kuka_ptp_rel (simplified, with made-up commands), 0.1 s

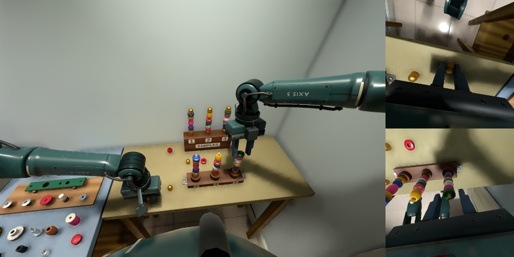R joints 104 25 -114 90 -69 81 38, 454 -122 939, -19 -7 -98, 34 -94 0, 40. L joints 69 53 -102 124 -118 74 -91, 322 190 794, 0 0 -100, -21 98 0, 20. Torso joints 392. Base. Camera 113 9 1329, 75 8 -65, 11 -99 0

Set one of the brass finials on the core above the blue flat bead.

R: PTP_REL {A1 0.41, A2 -0.09, A3 0.30, A4 -0.23, A5 0.45, A6 0.49, A7 0.38}
L: PTP_REL {A1 0.70, A2 0.14, A3 0.51, A4 0.75, A5 0.86, A6 0.82, A7 0.18}
L: GRIP(0.0)
